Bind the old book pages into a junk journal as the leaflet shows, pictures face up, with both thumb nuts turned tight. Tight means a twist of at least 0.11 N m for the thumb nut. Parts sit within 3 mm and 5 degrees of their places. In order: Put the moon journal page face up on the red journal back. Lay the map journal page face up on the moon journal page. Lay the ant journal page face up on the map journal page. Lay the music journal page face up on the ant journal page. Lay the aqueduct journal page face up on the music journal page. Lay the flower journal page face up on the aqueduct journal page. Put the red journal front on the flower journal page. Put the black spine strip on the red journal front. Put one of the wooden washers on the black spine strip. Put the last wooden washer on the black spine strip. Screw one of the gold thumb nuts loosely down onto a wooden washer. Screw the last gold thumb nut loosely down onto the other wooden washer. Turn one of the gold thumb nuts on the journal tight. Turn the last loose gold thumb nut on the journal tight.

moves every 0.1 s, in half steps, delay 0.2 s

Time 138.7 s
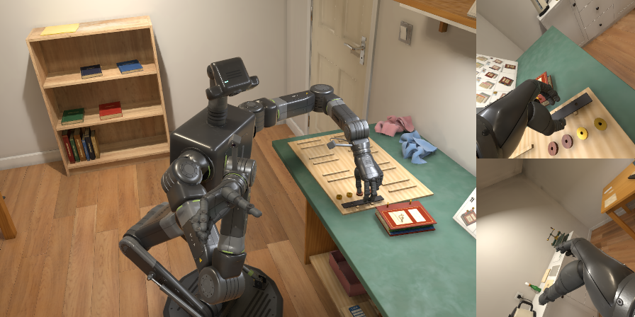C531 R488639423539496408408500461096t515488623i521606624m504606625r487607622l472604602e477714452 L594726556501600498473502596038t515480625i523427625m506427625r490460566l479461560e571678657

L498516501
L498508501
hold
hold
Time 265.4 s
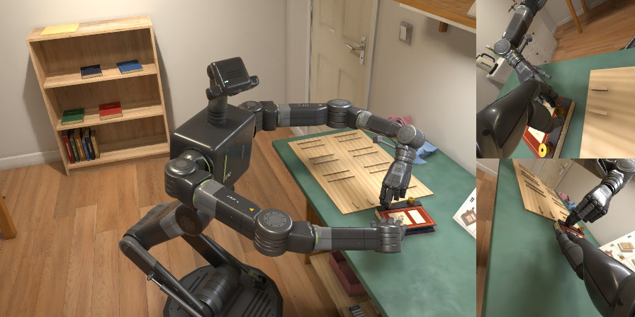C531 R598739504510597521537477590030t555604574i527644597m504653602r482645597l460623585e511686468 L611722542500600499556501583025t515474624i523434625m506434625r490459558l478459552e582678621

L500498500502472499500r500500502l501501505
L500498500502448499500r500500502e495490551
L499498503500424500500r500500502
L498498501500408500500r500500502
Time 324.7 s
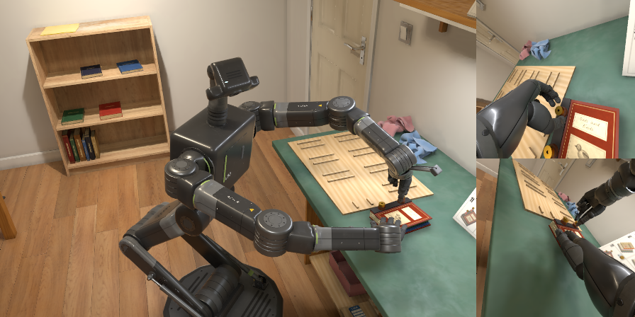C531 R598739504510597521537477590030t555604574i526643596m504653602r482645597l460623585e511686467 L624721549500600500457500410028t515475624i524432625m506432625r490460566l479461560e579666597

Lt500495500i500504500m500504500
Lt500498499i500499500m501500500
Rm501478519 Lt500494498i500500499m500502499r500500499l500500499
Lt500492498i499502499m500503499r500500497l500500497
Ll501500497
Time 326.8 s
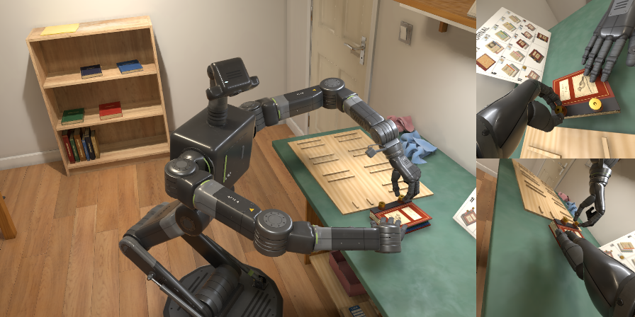C531 R598739504510597521537477590030t555604574i526643596m505654602r482645597l460623585e511687467 L624722549499600501444499583013t515468624i524440625m506441625r490458557l478458551e578666639

L499498498500588500500e511566463
L497500499500592500500
L497500499498586501500
Rm500477519 L497498499500572500500
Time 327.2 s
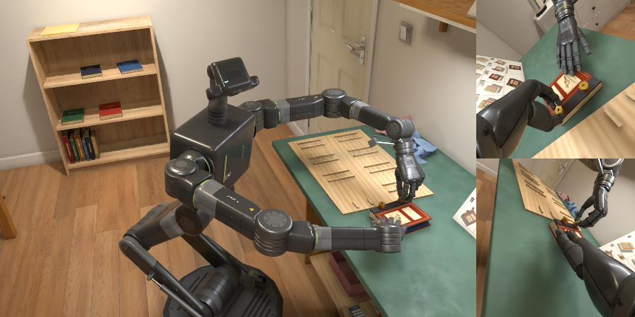C531 R598739504510597521537477590030t555604574i526643596m505654602r482645597l460623585e511687467 L624722549500600501492499600013t515468624i524440625m506441625r490457556l478458551e580674636

L497500499500546500500
Lt500491498i499505499
Lt500496499i500502499m500501499
L497498499t501500500i500499500m500499500
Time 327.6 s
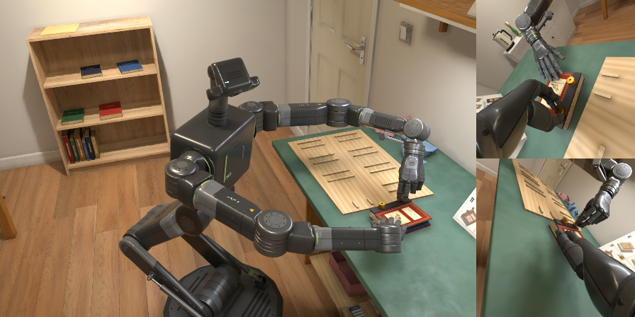C531 R598738504510597521537477590029t555604574i526643596m505653602r482645597l460623585e511687467 L624722549499600500535501594013t515469624i523440625m506441625r490457556l478458551e582678624

Rm500478518 Lt500501500m500499500
Lt500502500i500498500m500498500
Lt500502500i500497500m500497500
Lt500504500i500495500m500495500
Lt500504500i500495500m500494500r500501502l500501501
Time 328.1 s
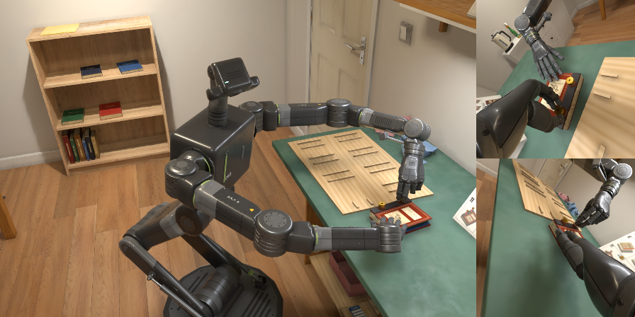C531 R598738504510597521537477590029t555604574i526643596m504653602r482645597l460623585e511687467 L624722549499600500534500594018t515471624i524438625m506439625r490457556l478458551e582678624

Rm500479518 Lt500502500i500496500m500495500r500502506l501502505
Lr500502504l500502504
L498500501500498500500r500502506l501502504
L498500501500482500500r500501505l501502503
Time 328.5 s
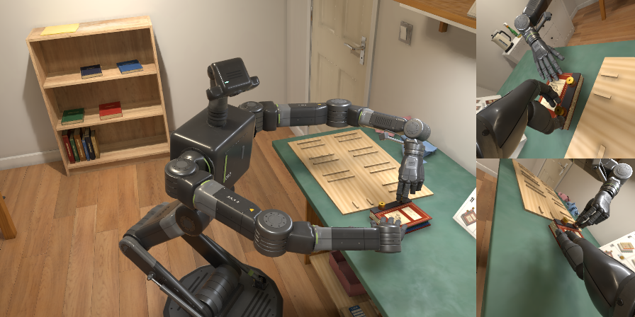C531 R598738504510597521537477590029t555604574i526643596m504653602r482645597l460623585e511687467 L624722549500600500534500594027t515475624i524433625m506433625r490458559l479460554e582678624

L500500500500458500500r500501505
L500498500500434500500r500500502l500500502
L500498500500414500500r500500501e487480565
L498496501499408498500r500500501
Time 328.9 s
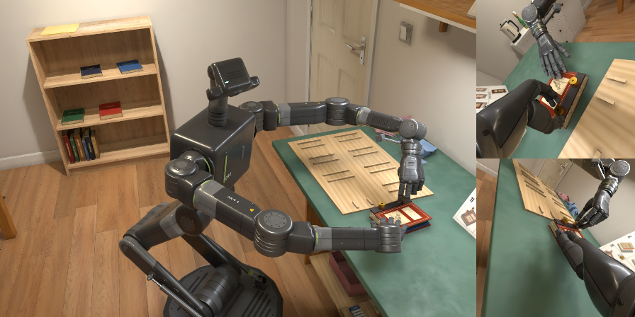C531 R598739504510597521537477590030t555604574i526643596m504653602r482645597l460623585e511687467 L624722549499600500516500599028t515474624i524432625m506432625r490460565l479462558e581679628

L497496499499410498500l500499501
L497498499500412500500
L499498498500414500500
L501498497500414500500
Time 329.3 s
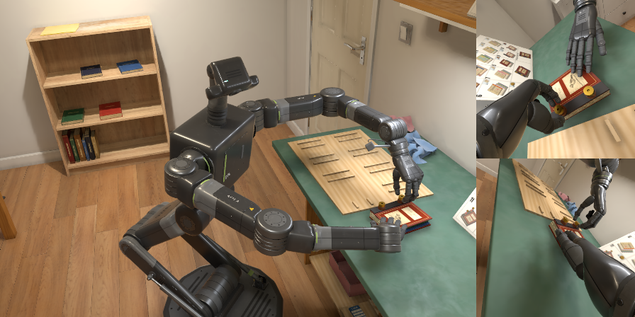C531 R598738504510597521537477590030t555604574i526643596m504653602r482645597l460623585e511686468 L624722549500600501455500589028t515474624i524432625m506432625r490460566l478461559e579674639

L499498498500410500500
L500498500500400500500
L500498500500394500500
L500498500500392500500
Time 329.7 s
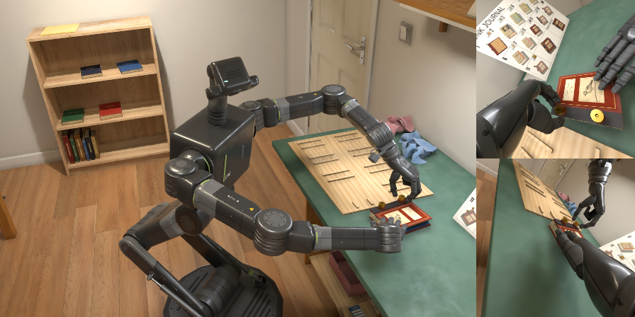C531 R598739504510597521537477590030t555604574i526643596m504653602r482645597l460623585e512686468 L624722549499600500412499547028t515474624i524432625m506432625r490460566l478461559e579671637

L500498500502392499500e510494406
L498498501502390499500
L497498499503392501500
Rm501478518 L496500500501392502500e493498393
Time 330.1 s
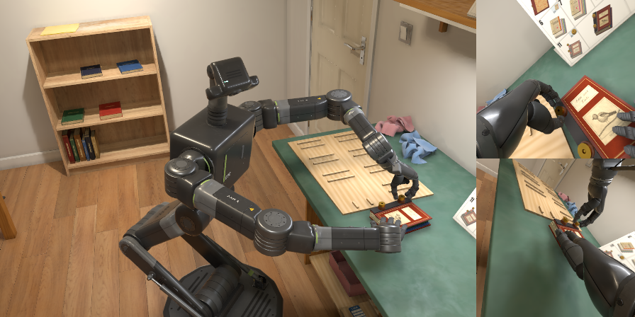C531 R598739504510597521537477590030t555604574i526643596m504654602r482645597l460623585e512687468 L625722549500600499407500464028t515474624i524432625m506432625r490460566l478461559e582670618

L494500501502402503500e486482401
L496498500503420501500e483474420
L496496500501448502500
hold
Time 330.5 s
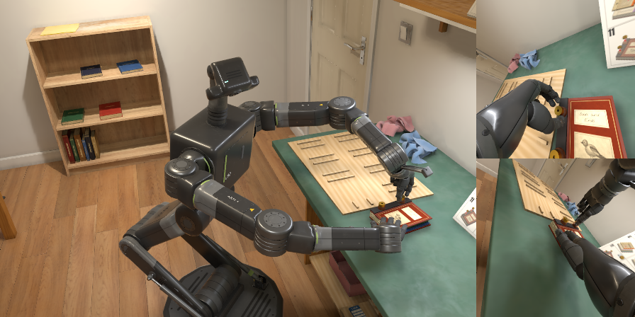C531 R598739504510597521537477590029t555604574i526643596m505653602r482645597l460623585e511686468 L624722549500600500443500418028t515474624i524432625m506432625r490460566l478461559e581669603

hold
L498500501500500500500
L500500500
hold
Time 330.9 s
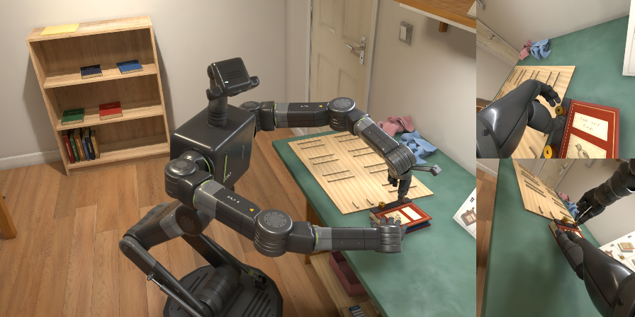C531 R598739504510597521537477590029t555604574i526643596m505653602r482645597l460623585e511686467 L624722549500600500457500410028t515474624i524432625m506432625r490460566l478461559e580667597

Rm500479519
Lt500496500i500502500m500502500
Lt500495500i500508500m500508500
Lt500495500i500509500m500506500
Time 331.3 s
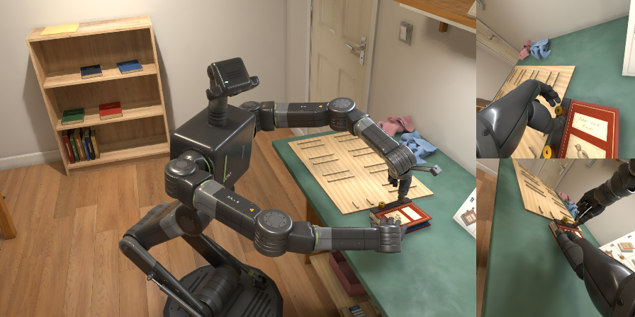C531 R598739504510597521537477590030t555604574i526643596m504654602r482645597l460623585e511686467 L624722549500600500457500410028t515474624i524432625m506432625r490460566l478461559e580667597

Lt500495500i500504500
Lt500499500i500499500m500499500
Rm500478518 Lt501495498i500501499m500501499r500500499
Lt501491497i499503499m500503499r500500497l501500498
Lt501493498m500503499
L499498503500506500500t500495499m500501500r500500497l501500497e500488500
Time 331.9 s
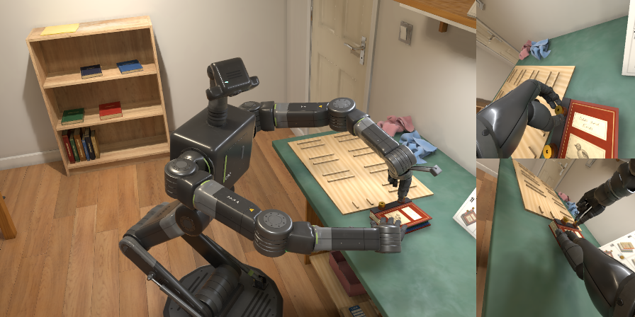C531 R598739504510597521537477590030t555604574i526643596m504654602r482645597l460623585e511687467 L624722549500600500457500410016t515469624i524438625m506438624r490460566l478461559e580667597

L501498502500526500500t501494498m500501500r500500497e501474518
L501498502500550500500t501493498r500500497l500500498
L501498502500576500500t501492498i500503499r500500497l500500498e508472565
L501498502500596500500t500492498i500504499m500502499r500500497l500499498
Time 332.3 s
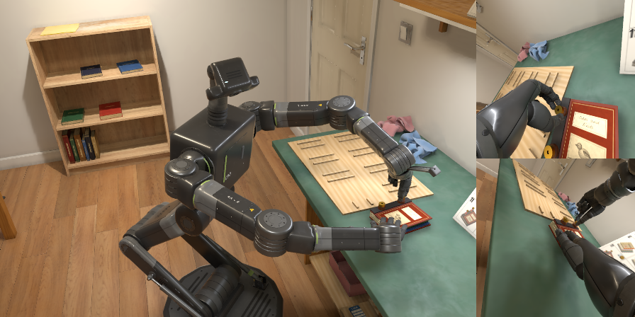C531 R598739504510597521537477590030t555604574i526643596m504653602r482645597l460623585e511686467 L624722549500600500451500413015t515469624i523439625m506440624r490460562l479461556e580665598

L501498502500606500500t500491498l501499498
L501498502500608500500t499490497m500503499r500499497l500499498
L501498502498608501500i499504499l500499498
Rm501479518 L502498499497608499500
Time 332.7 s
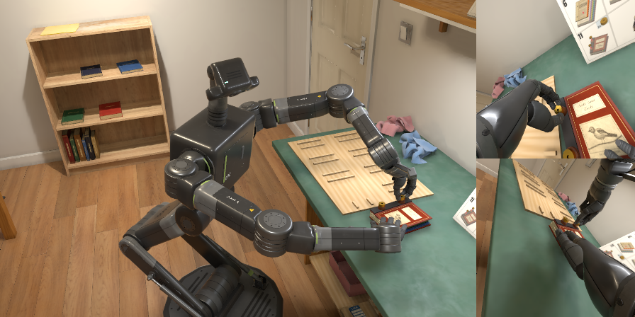C531 R598739504510597521537477590030t555604574i526643596m504653602r482645597l460623585e511687467 L624722549499600501410500457014t516468624i524439625m506441624r490460559l479460554e581661614

L502498499497608499500i499505499r499499499l500499499e489514585
L500498500499606498500
L500498500499598498500
L502498499498588501500r500498499
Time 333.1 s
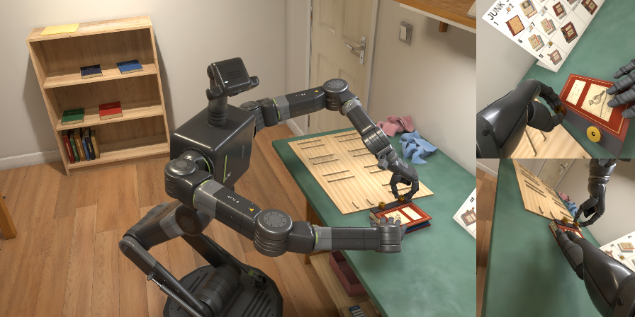C531 R598738504510597521537477590029t555604574i526643596m504653602r482645597l460623585e511687467 L624722549499600501405499530013t515468624i523440625m506441624r490459557l478459552e580663632

L502498499498584501500
L501498497498582501500
L501498497497584499500e506544487
L501498497498590501500e509564467
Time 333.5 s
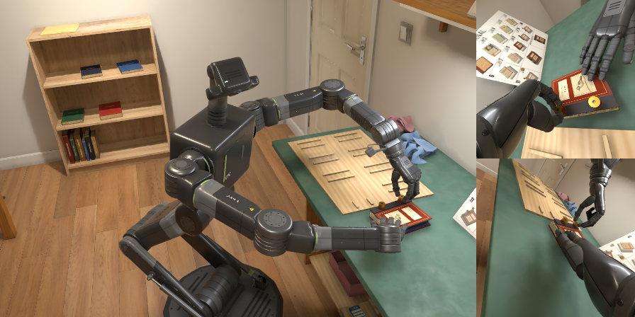C531 R598739504510597521537477590029t555604574i526643596m504653602r482645597l460623585e512687468 L624722549500600501442499581013t515468624i524440625m506440624r490457556l478458551e578667639

L499498498498594501500
L499498498498588501500
Rm500479519 L498498497498574501500
L496498498500548500500
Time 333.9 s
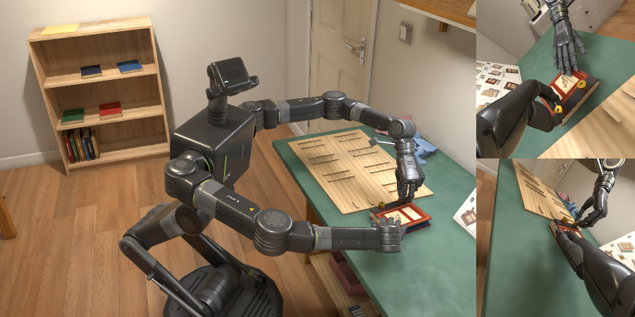C531 R598739504510597521537477590030t555604574i526643596m505653602r482645597l460623585e511687468 L624722549500600501499499600013t515468624i524440625m506441624r490457556l478458551e580677634

Lt499492498
Rm500479518 Lt500496499i500502499m500501499
Rm500478519 Lt501500500i500499500m500499500
Rm500478518 Lt500501500i500498500
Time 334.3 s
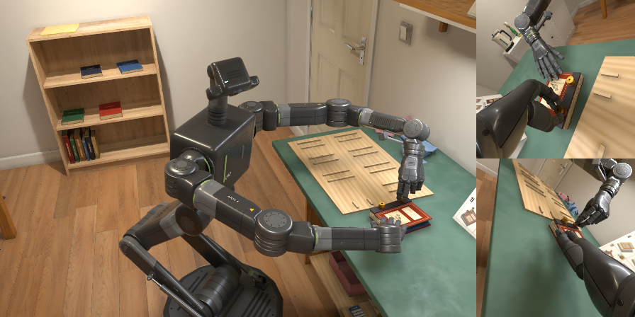C531 R598739504510597521537477590030t555604574i526643596m505654602r482645597l460623585e511686467 L624722549500600500534500594013t515468624i524440625m506441624r490457556l478458551e582679624

Rm500480518 Lt500501500i500498500m500498500
Lt500502500i500497500m500497500
Rm500479518 Lt500503500i500496500m500495500
Rm500479518 Lt500505500i500494500m500494501r500502503l500501502
Lr500502506l500502505
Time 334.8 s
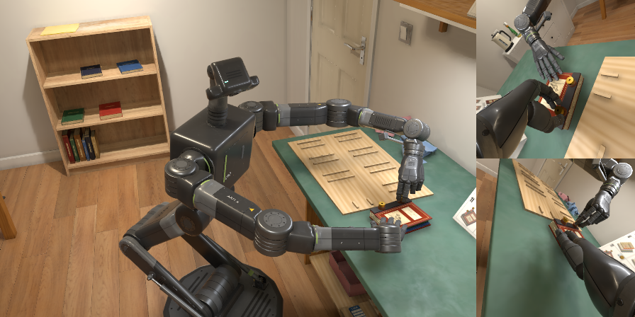C531 R598739504510597521537477590030t555604574i526643596m504654602r482645597l460623585e511687467 L624722549500600500534500594020t515472624i524436625m506437624r490457556l478458551e582678624

Rm500480517 Lt500502500m500497501r500501505l500501504
Rm500479517 Lr500501503
L500498500500484500500r500500502l500500502
L500498500500462500500r500500502
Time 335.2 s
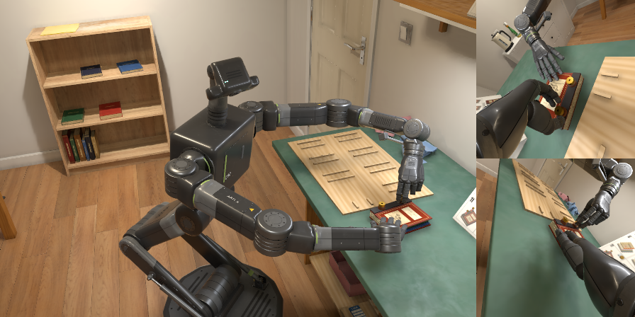C531 R598739504510597521537477590030t555604574i526643596m504654602r482645597l460623585e511686467 L624722549500600500534500594028t515475624i524432625m506432625r490459561l478460556e582678624

Rm500479518 L501500502500434500500r500500502
Rm500478518 L501498502500416500500r500500502l501500502
L500496500499410498500r500500502
Rm500478519 L497498499499410498500r500500502e491470540
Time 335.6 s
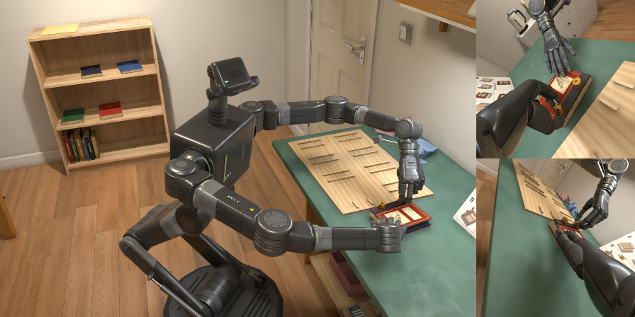C531 R598739504510597521537477590029t555604574i526643596m504653602r482645597l460623585e511686467 L625722549500600501495499600029t515475624i524432625m506432625r490459564l478460557e580678634

L496498498498412501500
L499498498498412501500l500501501
Rm500479518 L499498498500410500500
L499498498500406500500
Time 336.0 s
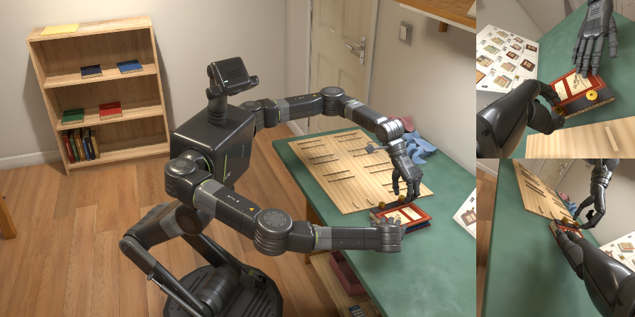C531 R598739504510597521537477590030t555604574i526643596m504653602r482645597l460623585e512686468 L624722549500600500438499578029t515475624i524432625m506432625r490459566l479460559e578672640

L499498498500398500500
L500498500500394500500
Rm501478519 L500498500502390499500
L498498501502392499500
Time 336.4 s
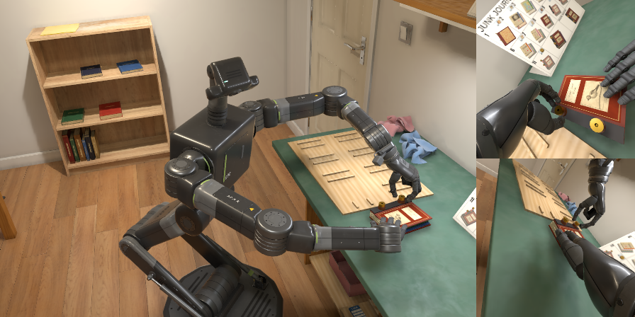C531 R598739504510597521537477590030t555604574i526643596m504654602r482645597l460623585e512686468 L625722549499600499402500520029t515475624i524432625m506432625r490459566l478461560e581671631

L498500501503392501500e505500397
L498500501501390502500
L496500500501392502500e492488396
L494500501503404501500e486472404
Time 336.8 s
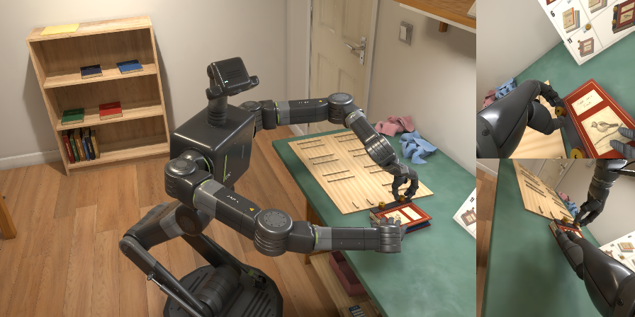C531 R598739504510597521537477590030t555604574i526643596m504654602r482645597l460623585e512686468 L625722549500600499415500448029t515475624i524432625m506432625r490459566l478461560e582671613

L496496500503422501500e483468420
Rm500478519 L496496500501448502500
L498498501501476502500e493494472
hold
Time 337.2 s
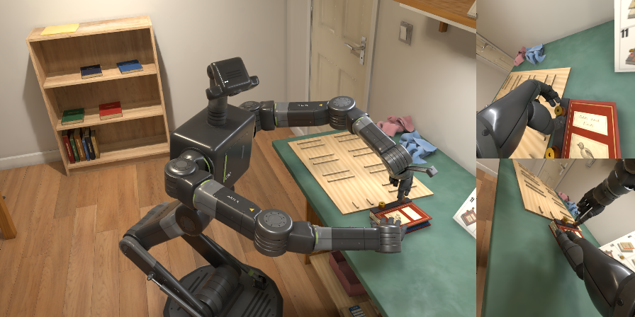C531 R598739504510597521537477590030t555604574i526643596m504654601r482645597l460623585e512686468 L624722549500600500455500411029t515475624i524432625m506432625r490459566l478461560e580667598

hold
hold
Lt500497500i500503500m500503500
Lt500492500i500508500m500505500
Lt500490500i500509500m500505500
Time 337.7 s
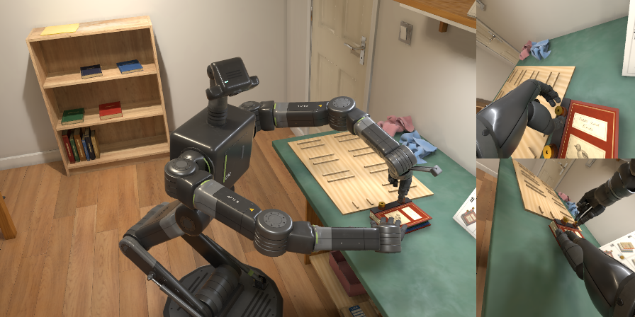C531 R598739504510597521537477590030t555604574i526643596m504654602r482645597l460623585e511686468 L624722549500600500457500410028t515475624i524432625m506432625r490459566l478461560e579666596

Lt500496500i500505500m500505500
Rm500477519 Lt500502500i500503500m500505500
Lt500497498m500501499
Lt501492498i499503499m500502499r500500498l501499498
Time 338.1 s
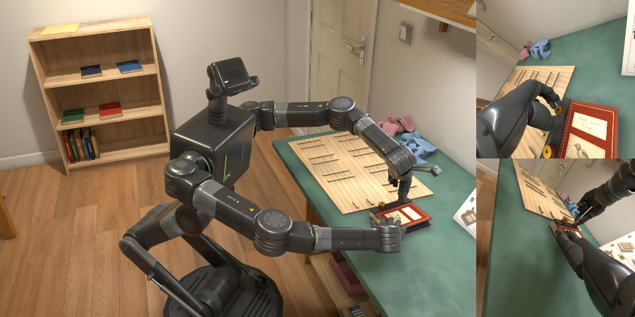C531 R598739504510597521537477590030t555604574i526643596m504654602r482645597l460623585e511686468 L624722549500600500457500410016t515470625i524439625m506438625r490459566l478461560e579666596

Lt501489497m500502498r500500497
L498498501500506500500i499503499l501499497
L501498502499524498500t501490498i499504499m500503499r500500497e502480520
L501498502499550498500r500500497l500500498
L501498502500578500500t500490497i499505498l500500498e508468565
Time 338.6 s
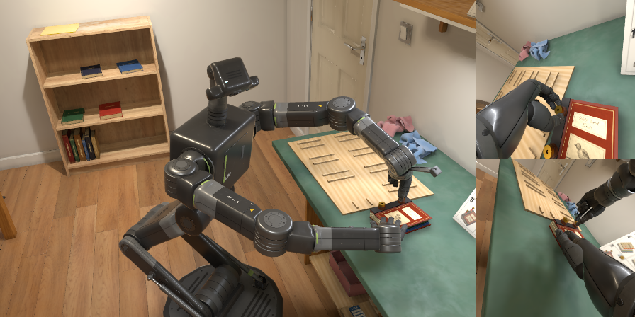C531 R598739504510597521537477590029t555604574i526643596m504653602r482645597l460623585e511686468 L624722549500600500451500413014t515468624i523440625m506440624r490459563l479460557e580665598

L501500502501598502500r500500497l500500498
Rm501478519 L501500502500606500500l500499498
L501498502498608501500
L501498502498608501500i500504499r500499497l500499498
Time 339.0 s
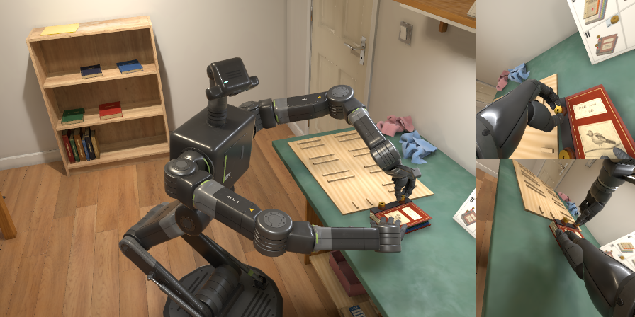C531 R598738504510597521537477590029t555604574i526643596m504653602r482645597l460623585e511686468 L624722549500600501414500449013t515468624i523441625m506440625r490459560l479460554e581660608

L501498502500608500500
L500498500499608498500
L500498500497606499500m500503499r499499499l500499498e489516572
L500498500497598499500
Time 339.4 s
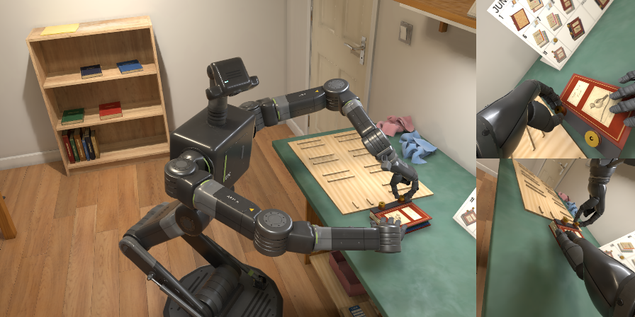C531 R598739504510597521537477590030t555604574i526643596m504654602r482645597l460623585e511687468 L624722549499600501405499530013t515468624i524440625m506440625r490459557l478459552e580663632

L502498499497590499500
L502498499499584498500
L500498500500582500500
L499498498500580500500
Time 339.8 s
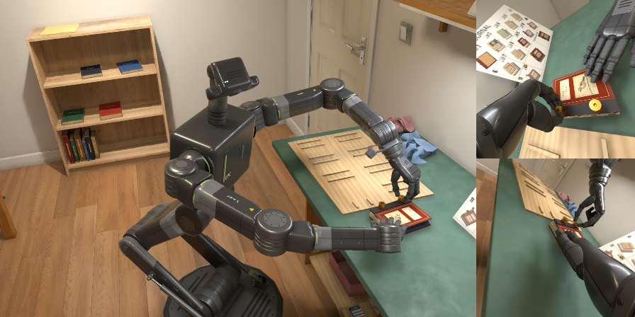C531 R598738504510597521537477590030t555604574i526643596m504653602r482645597l460623585e511687468 L624722549500600501436499577013t515468624i524440625m506440625r490458556l478458551e578665639

Rm501477519 L501498497498588501500e510564466
L499498498498592501500
L497500499498588501500
L497498499498574501500
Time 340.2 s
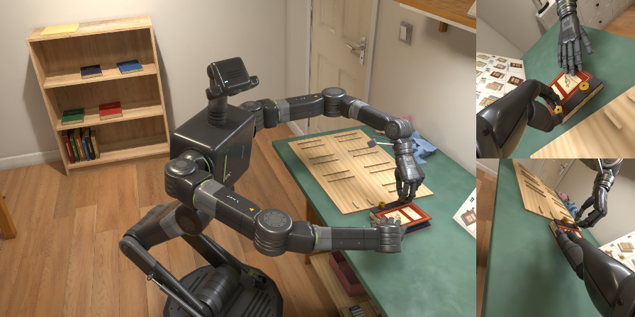C531 R598738504510597521537477590030t555604574i526643596m505653602r482645597l460623585e511687468 L624722549500600501489499599013t515468624i524440625m506440625r490458556l478458551e579673637

L497498499498552501500
Lt500493499r500499499
Rm500478518 Lt500497499i499502499m500501499
Lt501500500i500499500m500499500r500501500
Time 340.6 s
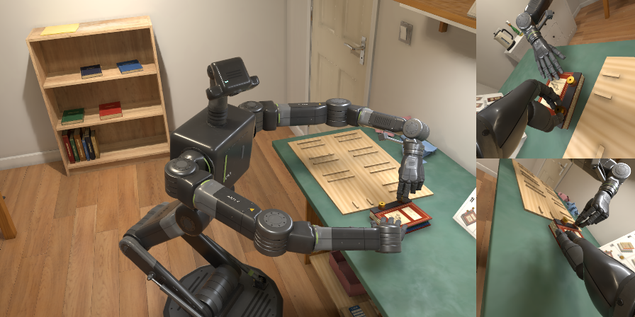C531 R598739504510597521537477590029t555604574i526643596m505653602r482645597l460623585e511686468 L624722549500600499534501594013t515468624i524440625m506440625r490458556l478458551e581678625

Lt500501500r500501501
Rm500478518 Lt500501500i500498500m500498500
Lt500502500i500498500m500498500
Lt500503500i500496500m500496500
Lt500505500i500494500m500495500r500501502l500501501
Lt500504500r500501506l501502505
Lt500502500m500497500l500502504
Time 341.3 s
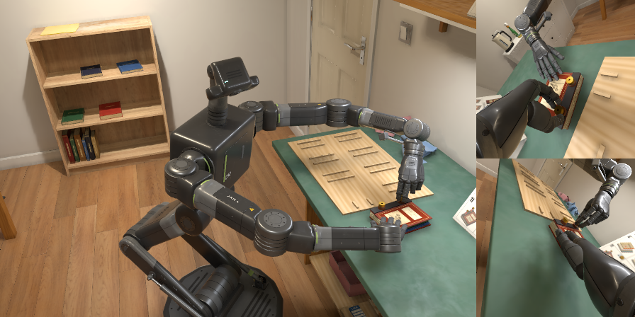C531 R598738504510597521537477590029t555604574i526643596m504653602r482645597l460623585e511686468 L624722549500600500534500594019t515471624i524437625m506437625r490458556l478458550e582678624

Ll501502506
Rm500479518 L499500498500486500500r500500502
L499500498500464500500r500500502l501501504
L500498500502438499500r500500502
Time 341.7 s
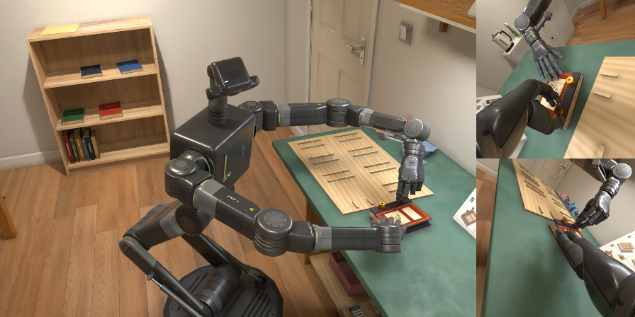C531 R598738504510597521537477590029t555604574i526643596m504653602r482645597l460623585e511686468 L624722549500600500534500594028t515474624i524432625m506432625r490459562l478460555e582678624

L501496502502418499500r500500502
L498496501500408500500r500500502
L497498499497410499500e490472546
L499498498497412499500
